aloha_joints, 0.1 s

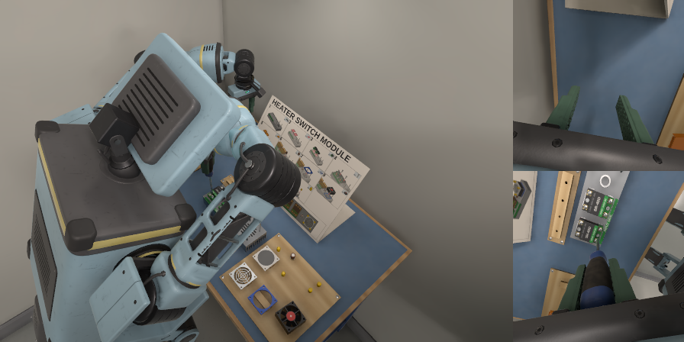R joints 156 3 -102 105 -51 71 141, 329 68 211, -2 4 -100, -76 -64 -1, 29. L joints 124 43 -95 75 96 -92 122, 600 317 126, 1 0 -100, -100 0 -1, 51. Torso joints 415. Base. Camera 79 -553 973, 36 53 -76, 85 -53 4
[2.172, 0.745, -1.663, 1.309, 1.676, -1.603, 2.127, 0.46, 2.723, 0.048, -1.785, 1.834, -0.887, 1.234, 2.467, 0.26, 0.415, 0.000, 0.000, 0.000]

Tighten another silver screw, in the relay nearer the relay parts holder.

[2.172, 0.746, -1.664, 1.310, 1.676, -1.603, 2.127, 0.46, 2.626, 0.058, -1.699, 1.825, -0.961, 1.331, 2.029, 0.00, 0.415, 0.000, 0.000, 0.000]
